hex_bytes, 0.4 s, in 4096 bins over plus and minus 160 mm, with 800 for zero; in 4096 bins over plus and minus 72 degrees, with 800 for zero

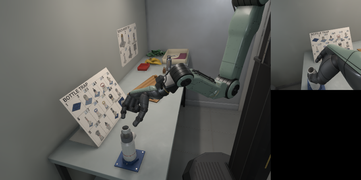R -61 402 522, -49 74 -47, -69 0 72, 33, tips 20 21 149, 20 91 150, 8 53 86, -13 49 77. Base. Camera 617, -5 47 88, 100 10 0

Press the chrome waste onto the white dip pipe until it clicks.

7B38647BF800800800B0E8037D98008008268008007FA8108007FC813800800800
